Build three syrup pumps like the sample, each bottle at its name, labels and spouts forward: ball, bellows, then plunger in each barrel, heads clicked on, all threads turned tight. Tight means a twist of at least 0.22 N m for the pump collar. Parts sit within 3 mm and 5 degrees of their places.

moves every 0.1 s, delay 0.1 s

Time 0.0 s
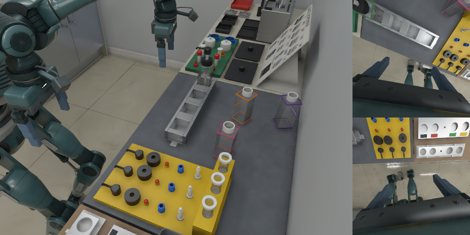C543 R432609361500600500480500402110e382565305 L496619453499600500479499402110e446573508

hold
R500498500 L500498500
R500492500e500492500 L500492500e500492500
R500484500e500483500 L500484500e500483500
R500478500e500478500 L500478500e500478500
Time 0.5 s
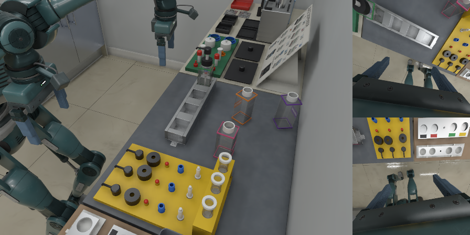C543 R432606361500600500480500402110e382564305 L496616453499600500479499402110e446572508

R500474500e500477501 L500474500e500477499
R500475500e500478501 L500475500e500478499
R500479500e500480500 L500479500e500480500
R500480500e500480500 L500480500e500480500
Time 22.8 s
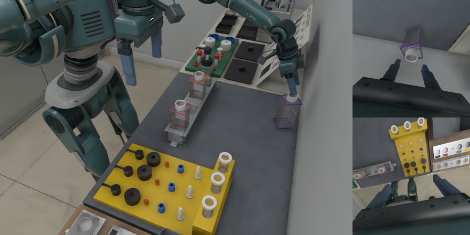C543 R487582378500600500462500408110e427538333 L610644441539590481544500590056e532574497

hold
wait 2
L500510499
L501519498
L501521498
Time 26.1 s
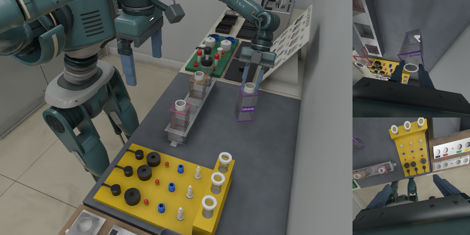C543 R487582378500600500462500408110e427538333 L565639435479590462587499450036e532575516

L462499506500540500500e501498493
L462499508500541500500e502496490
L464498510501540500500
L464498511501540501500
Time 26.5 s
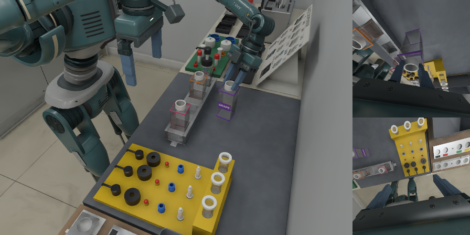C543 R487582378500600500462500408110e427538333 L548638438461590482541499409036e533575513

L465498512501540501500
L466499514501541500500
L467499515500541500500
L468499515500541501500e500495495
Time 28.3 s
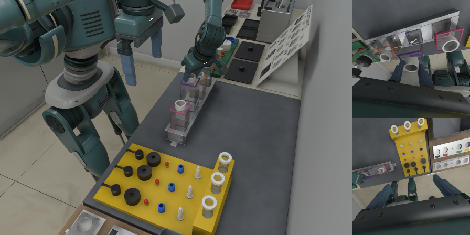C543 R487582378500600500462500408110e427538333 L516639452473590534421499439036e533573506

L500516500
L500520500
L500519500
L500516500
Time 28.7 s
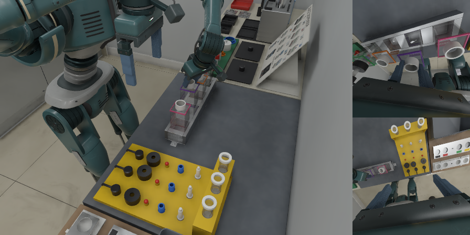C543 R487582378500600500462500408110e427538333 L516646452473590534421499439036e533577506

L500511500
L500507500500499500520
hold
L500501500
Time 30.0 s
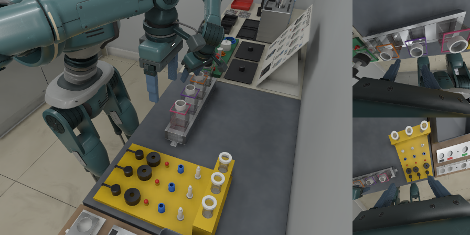C543 R499596376500600500458500409079e437543333 L516639458473591530426500433056e533572515

R540548493500504499500 L500484543495484495500
R539547493500504499500 L500485543496484494500
R539547493500504499500 L500484544496484494500
R539547493499504499500 L500484544497485495500
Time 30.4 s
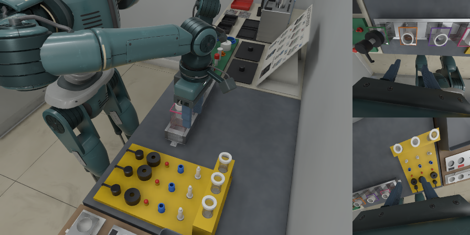C543 R516617373499600500452500412050e451551337 L516631476475595517444500417056e525567542

R539546493499504499500 L501485544498485494500
R537544493500504499500 L501484544498484494500
R529534495500503499500 L501484544498484494500
R520523497 L501484544498484493500
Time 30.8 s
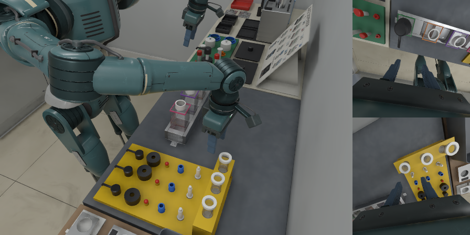C543 R533638370499600500447500415050e464564345 L516623496481598507465500406056e507567565

R511512499500501499500 L501484545499485493500
L501484545500485493500
L501485544500484493500
L502485542500485494500e455514513
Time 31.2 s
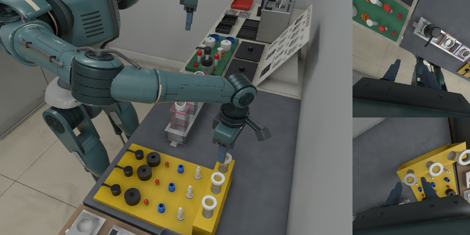C543 R538644369499600500446500416050e469569350 L517616516492600501489500401056e483571579

L502488535501488495500e466513508
L501492525501492497500
L501496512501496498500
L501498503
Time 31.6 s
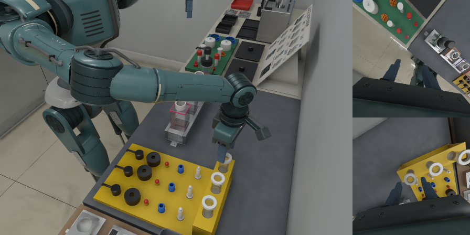C543 R538644369500600500446500416050e469568349 L517611531499600500507500400056e467576583

hold
L500500500
hold
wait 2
R501506501
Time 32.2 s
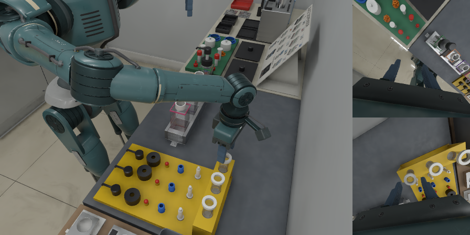C543 R538644369500600500446500416050e469568349 L517610532500600500508500400056e466577583

R502512501
R501514501
R500511501
R500506501
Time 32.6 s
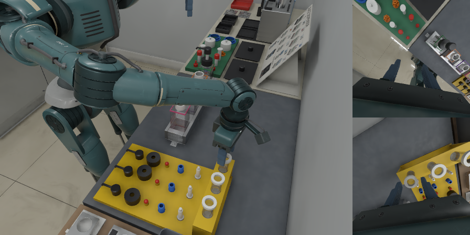C543 R539648369500600500446500416050e469570350 L517610532500600500508500400056e467577583

hold
hold
R500500500500500500480
hold
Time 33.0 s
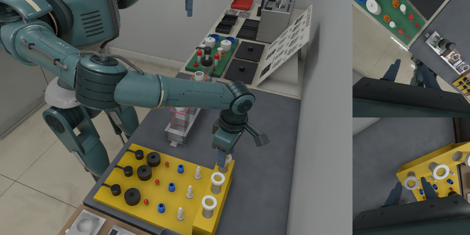C543 R539650370500600500446500416050e470571351 L517610532500600500508500400056e467577583

hold
hold
hold
hold
R500493500500500500493
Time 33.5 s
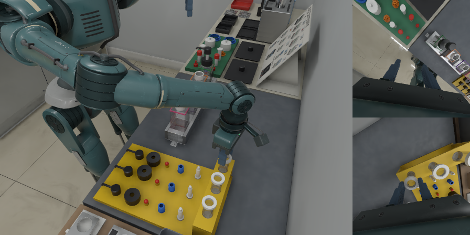C543 R539650370500600500446500416035e470571351 L517610532500600500508500400056e467577583

R500485500
R500476500500500500504
R500467500e497480498
R500454500e496475498
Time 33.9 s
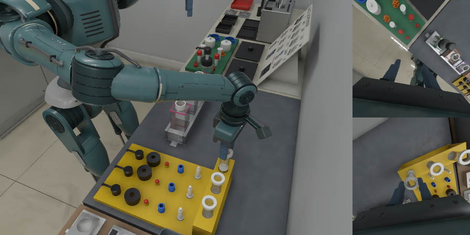C543 R539642370500600500446500416035e469568350 L517610532500600500508500400056e467577583

R500446503e496472500
R497453518
R494466536
R492480549
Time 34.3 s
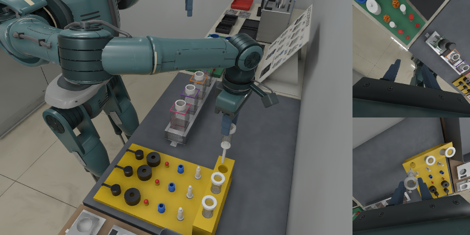C543 R538621375500600500446500416035e467557350 L517610532500600500508500400056e467577583

R491489556
R490493559
R491493559
R491493559e515490527
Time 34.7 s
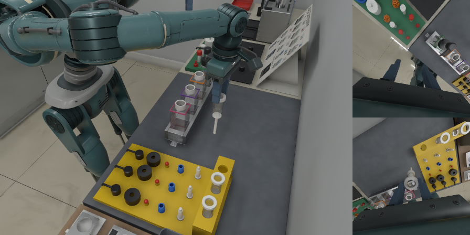C543 R534616400500600500446500416035e471552356 L517610532500600500508500400056e467577583

R490494559e515491529
R490494559e515492532
R490493559
R490493558
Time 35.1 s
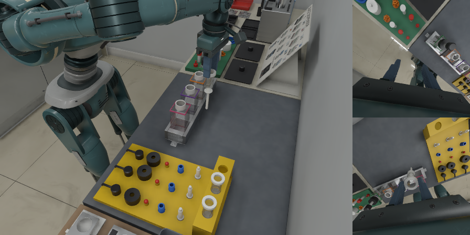C543 R529613426500600500446500416035e478548369 L517610532500600500508500400056e467577583

R490493558
R490493558
R491494555
R493495543
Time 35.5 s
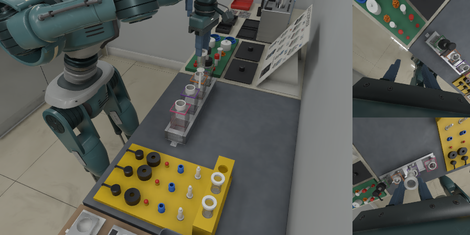C543 R525610452499600500446499416035e483546387 L517610532500600500508500400056e467577583

R495496529
R498498514
hold
R500500500
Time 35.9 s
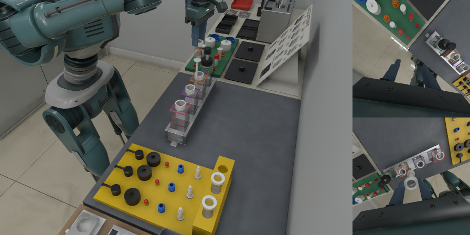C543 R523609463500600500445500416035e485546398 L517610532500600500508500400056e467577583

hold
R500498500
R500489500
R500477500
R500467500
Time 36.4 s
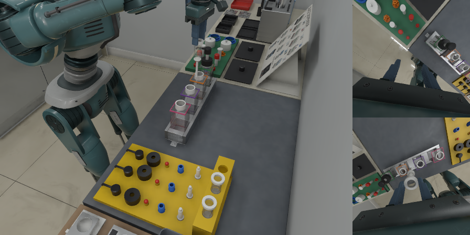C543 R523607463500600500446500416035e484545398 L517610532500600500508500400056e467577583

R500462499e492481504
R500467500
R500477500
R500489500
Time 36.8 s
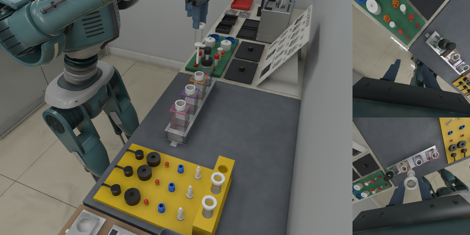C543 R523592463500600500446500416035e481538399 L517610532500600500508500400056e467577583

hold
hold
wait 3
B499505500
B498513500
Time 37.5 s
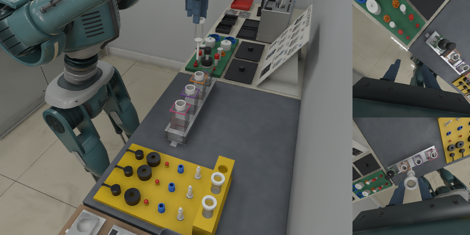C543 R523589463500600500446500416035e481537400 L517610532500600500508500400056e467577583

B498521501
B498524501
B498524501
B499519500
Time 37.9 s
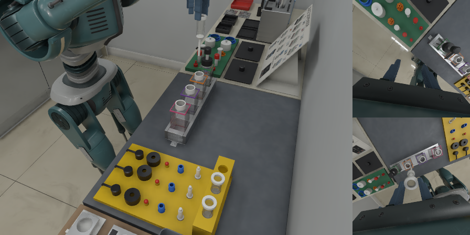C543 R525590471500600500446500416035e483537407 L520610540500600500509500400056e469577591

B500510500
hold
hold
hold
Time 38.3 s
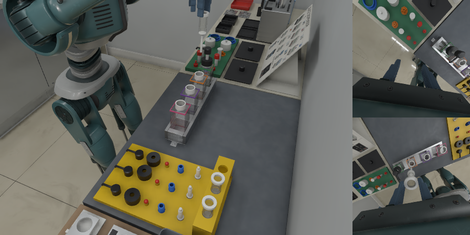C543 R527590476500600500446500416035e485537413 L522611545500600500509500400056e471577596

hold
hold
hold
hold
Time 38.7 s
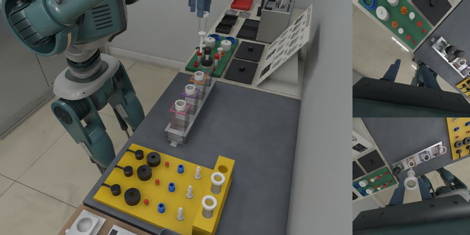C543 R527590475500600500446500416035e485537412 L521610545500600500509500400056e470577596

R500504500
R500516499
R501557499
R501594499
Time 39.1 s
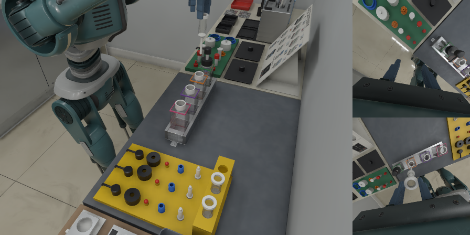C543 R527593475500600500446500416035e486539412 L521610545500600500509500400056e470577596

R499583500
R499552500
R499531500
R499521500e502508503
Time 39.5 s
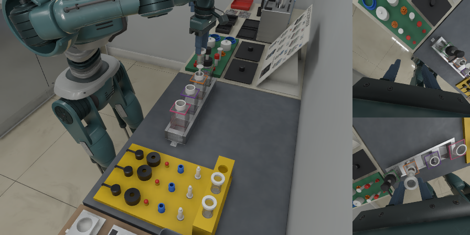C543 R527625475499600500446500416035e491554410 L521610545500600500509500400056e470577596

R500517500e501505503
R500517500
R500523500
R501529500
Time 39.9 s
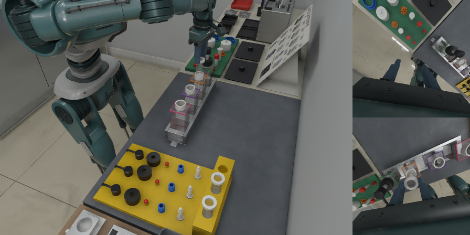C543 R527634475500600500446500416035e492558412 L521610545500600500509500400056e470577596

R500528500
R500523500
R500515500
R500507500500500500515
